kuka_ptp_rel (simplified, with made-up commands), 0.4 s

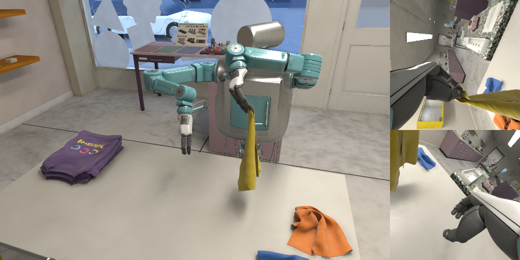R joints 102 50 -90 111 64 -68 54, 550 -184 1003, 0 0 -100, 98 21 0, 41, tips 15 19 124, 21 75 125, 4 75 126. L joints 124 4 -87 81 52 -106 50, 579 51 1219, 27 54 -80, -96 11 -25, 0, tips 15 -42 125, 21 -50 125, 4 -46 125. Torso joints 277. Base. Camera 1457 180 1618, -82 -30 -48, -32 95 -4

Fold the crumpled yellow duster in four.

R: PTP_REL {A1 -0.11, A2 -0.06, A3 -0.07, A4 0.00, A5 -0.14, A6 0.05, A7 0.10}
R: GRIP(41.1)
L: PTP_REL {A1 1.51, A2 -2.71, A3 -4.80, A4 -1.53, A5 -0.13, A6 -1.11, A7 -3.00}
SET_torso({t1 1.0})
